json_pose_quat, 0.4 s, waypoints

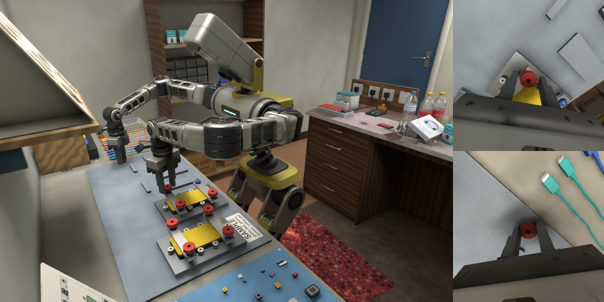R 439 -396 875, 0 0 -100, -60 -80 0, 31. L 386 24 927, 0 0 -100, -90 -44 0, 41. Base. Camera 648 832 1425, -48 -77 -42, -84 54 -3
{"right": {"position": [0.439, -0.396, 0.875], "rotation": [0.001, 0.949, -0.316, -0.001], "gripper": 0.031}, "left": {"position": [0.386, 0.024, 0.927], "rotation": [0.001, 0.850, -0.527, 0.001], "gripper": 0.041}, "base": [0.000, 0.000, 0.000]}

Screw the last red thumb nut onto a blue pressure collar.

{"right": {"position": [0.415, -0.335, 0.906], "rotation": [0.001, 0.987, -0.159, 0.000], "gripper": 0.021}, "left": {"position": [0.384, 0.071, 0.968], "rotation": [-0.001, 0.891, -0.453, 0.004]}}
